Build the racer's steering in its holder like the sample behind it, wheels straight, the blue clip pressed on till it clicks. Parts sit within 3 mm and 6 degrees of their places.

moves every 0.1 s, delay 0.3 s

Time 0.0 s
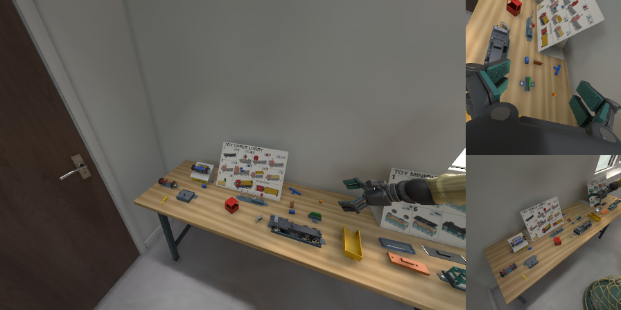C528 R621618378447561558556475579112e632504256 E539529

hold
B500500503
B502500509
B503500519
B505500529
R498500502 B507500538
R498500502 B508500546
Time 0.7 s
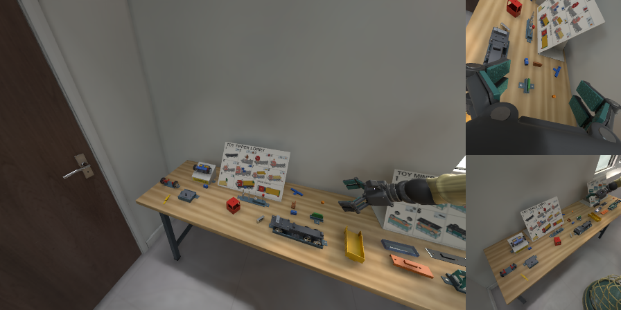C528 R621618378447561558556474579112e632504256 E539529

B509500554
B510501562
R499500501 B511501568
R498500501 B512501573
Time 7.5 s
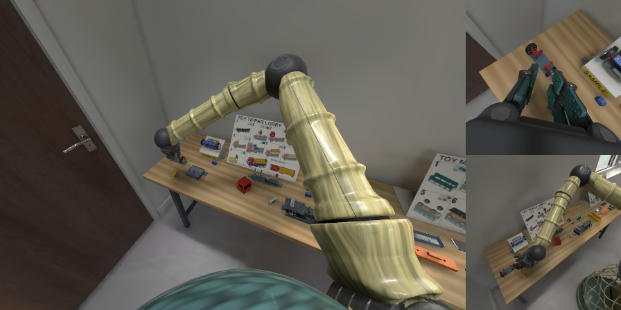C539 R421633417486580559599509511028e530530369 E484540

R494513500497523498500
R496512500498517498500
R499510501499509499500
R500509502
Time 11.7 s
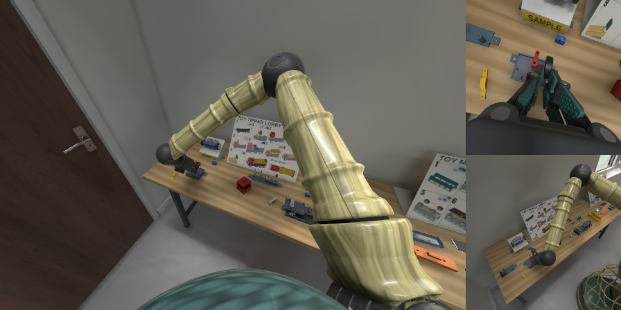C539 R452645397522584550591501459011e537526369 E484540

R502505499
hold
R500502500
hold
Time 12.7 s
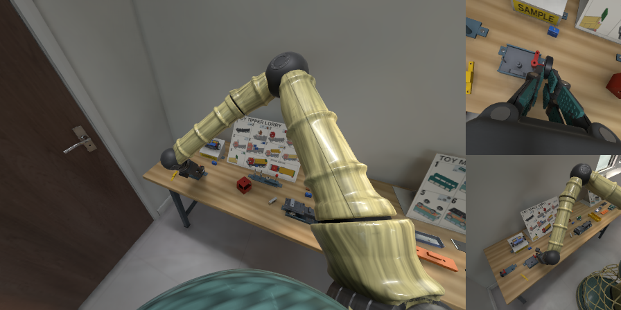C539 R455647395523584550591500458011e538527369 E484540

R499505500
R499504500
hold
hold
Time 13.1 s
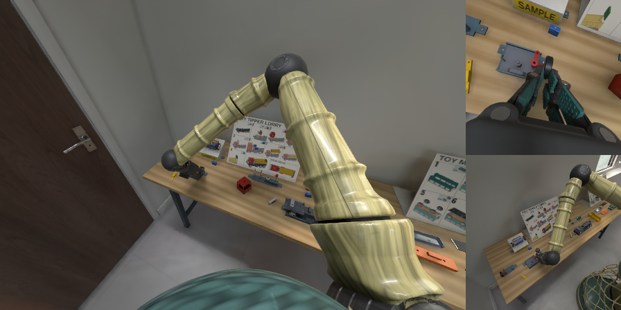C539 R455650395522583551591501459011e537528370 E484540

hold
hold
hold
hold
hold
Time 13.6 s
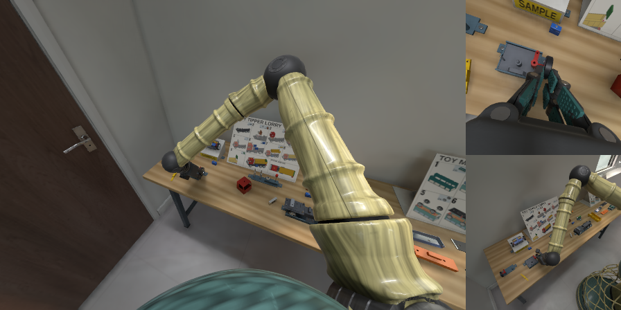C539 R455651395522583551591501459011e537528370 E484540

R500501500
R500503500
R500504500
R500505500
R500508499
R500512499
R500512500
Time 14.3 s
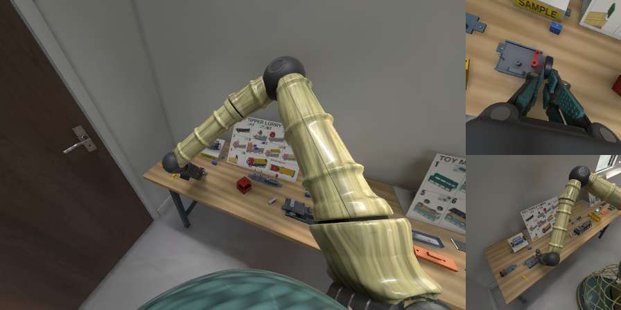C539 R455652395522583551591501459011e536529370 E484540

R500510500
hold
R500501500
hold
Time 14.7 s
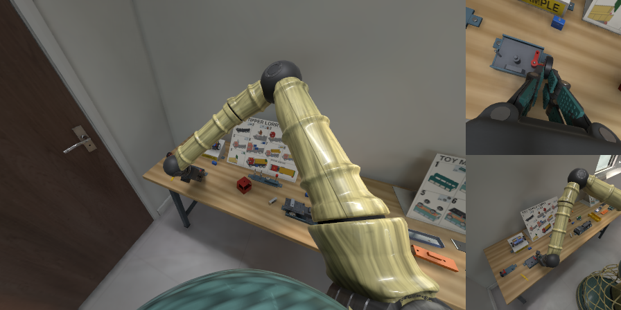C539 R455657395522583551591501459011e535532371 E484540

hold
R500500500500500500511
hold
hold
hold
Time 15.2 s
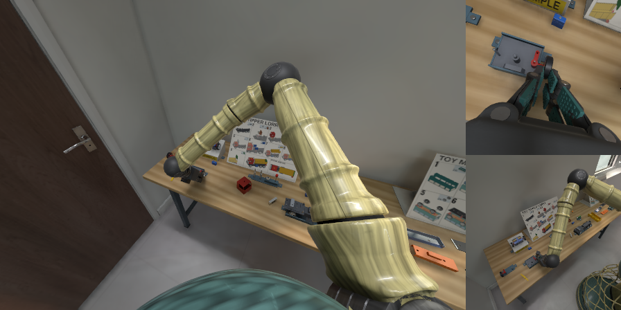C539 R455657395522583551591501459011e535533371 E484540

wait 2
R498493496
R496485493
R490474497
R482469504
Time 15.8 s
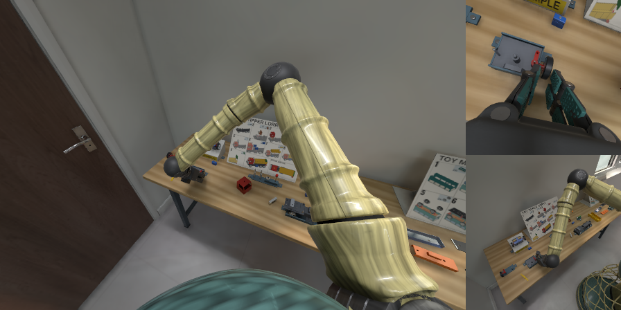C539 R455657395522583551591501459022e535533371 E484540

R471473514499500499500
R462483522499500499506
R457493526499500499500
R456498527
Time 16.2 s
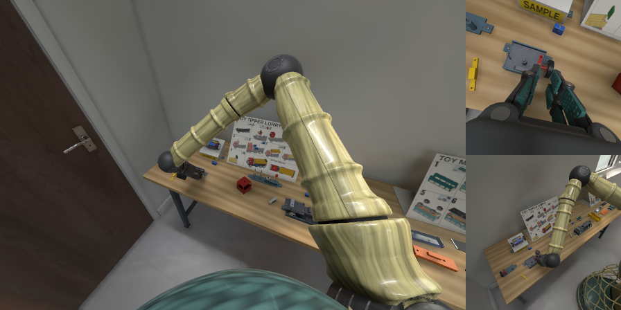C539 R449646395522583551591501459022e532527369 E484540

R456499527500500499500
R456500526500500499500
R456500527500500499500
R456501527500500499500
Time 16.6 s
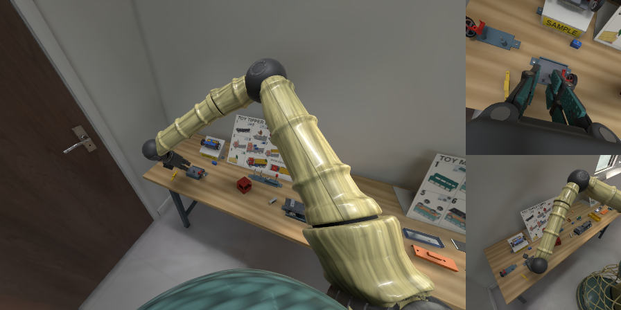C539 R431643406524584549591498459026e518533368 E484540

R456500527
R456500526500500500500
R457501526
R460504524501500499500
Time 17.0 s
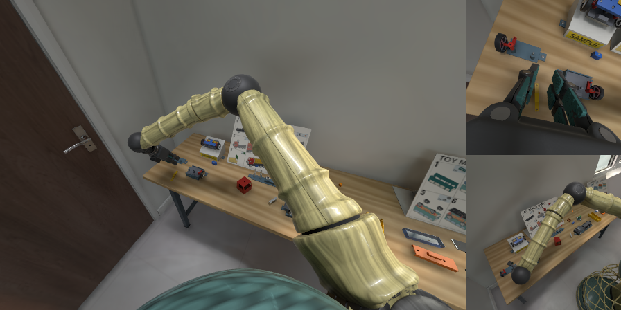C539 R413643418526584547591495458028e501544365 E484540

R471508518
R483512512501499500500
R494511508
R500509505
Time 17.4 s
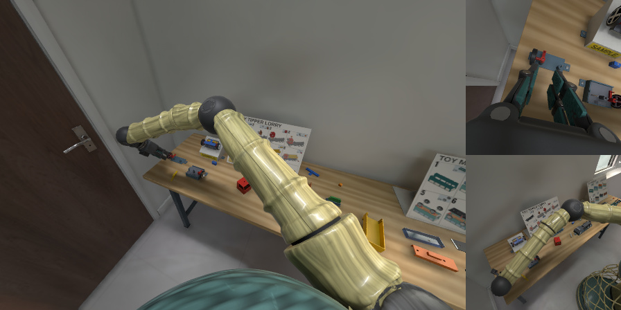C539 R397643428527584546590494458028e487554361 E484540

R501506503
R501504502
hold
hold
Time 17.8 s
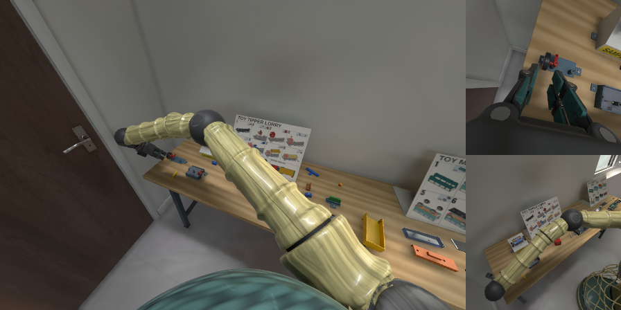C539 R393648432527584547591494458028e482562359 E484540

R500500500
hold
hold
R502505502
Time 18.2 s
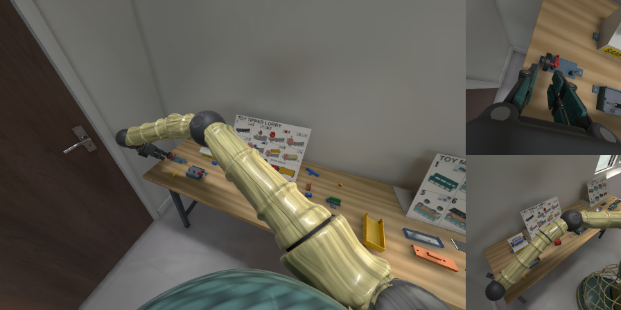C539 R393649432527584547591494458028e482562359 E484540

R504510505501500500500
R506515508
R506516509501500500500
R505514508
R504510505
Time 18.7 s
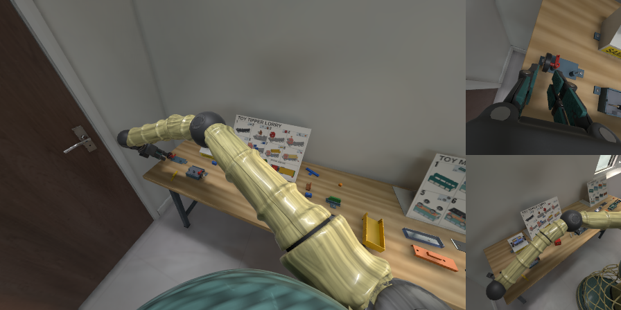C539 R394651433527584547591494458028e482564359 E484540

R502505503
hold
R500499500501500500472
hold
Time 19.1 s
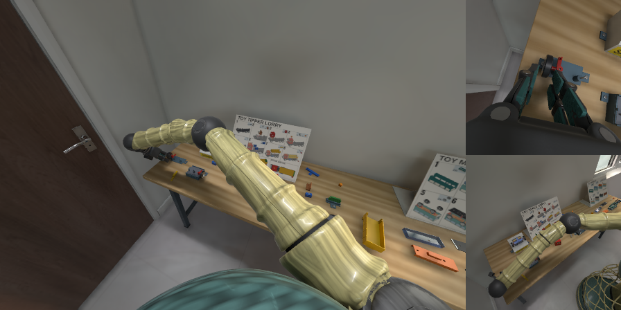C539 R396657436527583548591495458028e482568360 E484540

hold
hold
hold
hold
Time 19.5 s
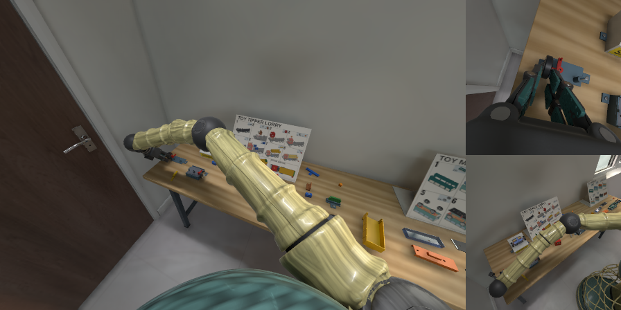C539 R396657437527583549591495458011e482568360 E484540

R500494499501500503500
R501486499502500505500
R506475495
R513470488
R524473478
